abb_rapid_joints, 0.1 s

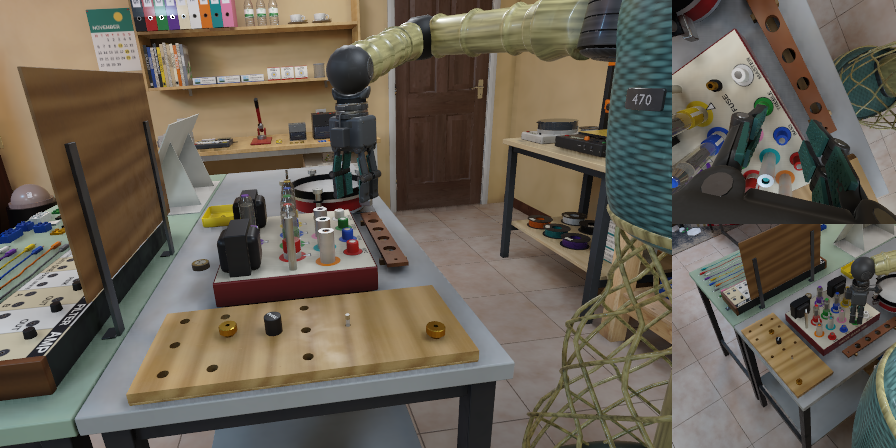R joints 99 68 72 130 -93 -81 18, 552 -289 143, 0 0 -100, -69 72 0, 54. Torso joints 679. Base. Camera 658 527 361, -7 -94 -33, -99 10 -6
MoveAbsJ [99.2,67.7,72.5,130.1,-93.0,-81.0,18.1], vmax, fine, tool0;
g_MoveTo 53.6;
Set_torso [679.4];
Set_base [0.0,0.0,0.0];

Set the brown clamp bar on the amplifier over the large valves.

MoveAbsJ [98.6,69.8,72.6,131.1,-93.5,-81.4,8.2], vmax, fine, tool0;
g_MoveTo 55.0;
